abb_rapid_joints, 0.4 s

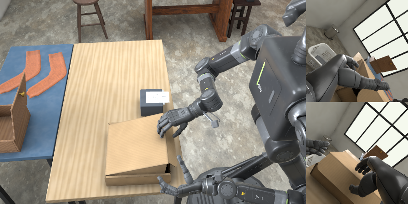R joints 33 26 -69 127 -13 -83 63, 400 -13 144, 40 9 -91, 89 20 41, 46, tips 15 17 124, 21 78 125, 4 78 125, -12 78 121, -28 80 109. L joints -19 16 -14 112 -39 -9 146, 418 140 108, 66 -75 -1, -74 -65 17, 76, tips 75 11 108, 21 -83 127, 4 -78 125, -13 -79 121, -28 -105 102. Torso joints 361. Base. Camera 509 689 1088, -4 -69 -73, -100 7 0
T_ROB_R: MoveAbsJ [33.0,26.5,-68.8,127.3,-13.1,-82.6,62.7], vmax, fine, tool0;
T_ROB_R: g_MoveTo 46.1;
T_ROB_R: Set_thumb [15.0,16.6,124.3];
T_ROB_R: Set_index [20.9,77.7,125.4];
T_ROB_R: Set_middle [4.1,77.8,125.2];
T_ROB_R: Set_ring [-12.3,77.9,121.3];
T_ROB_R: Set_little [-27.6,79.8,109.1];
T_ROB_L: MoveAbsJ [-19.3,16.1,-13.8,112.4,-38.9,-8.6,146.5], vmax, fine, tool0;
T_ROB_L: g_MoveTo 76.3;
T_ROB_L: Set_thumb [74.5,10.7,108.4];
T_ROB_L: Set_index [21.5,-83.0,126.6];
T_ROB_L: Set_middle [4.2,-78.1,125.4];
T_ROB_L: Set_ring [-12.6,-78.5,121.5];
T_ROB_L: Set_little [-28.4,-104.7,102.0];
Set_torso [360.6];
Set_base [0.0,0.0,0.0];

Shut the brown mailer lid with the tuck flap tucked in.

T_ROB_R: g_MoveTo 46.3;
T_ROB_R: Set_thumb [15.1,16.2,124.2];
T_ROB_R: Set_index [20.9,78.0,125.4];
T_ROB_R: Set_middle [4.2,77.8,125.2];
T_ROB_R: Set_ring [-12.4,77.6,121.3];
T_ROB_R: Set_little [-27.6,79.7,109.1];
T_ROB_L: MoveAbsJ [-17.9,17.9,-14.3,111.4,-37.7,-8.1,146.9], vmax, fine, tool0;
T_ROB_L: g_MoveTo 68.0;
T_ROB_L: Set_thumb [96.3,5.0,92.3];
T_ROB_L: Set_index [21.5,-77.9,125.6];
T_ROB_L: Set_middle [4.2,-78.0,125.5];
T_ROB_L: Set_ring [-12.6,-79.1,121.7];
T_ROB_L: Set_little [-28.4,-104.8,102.2];
Set_base [0.1,0.1,0.0];
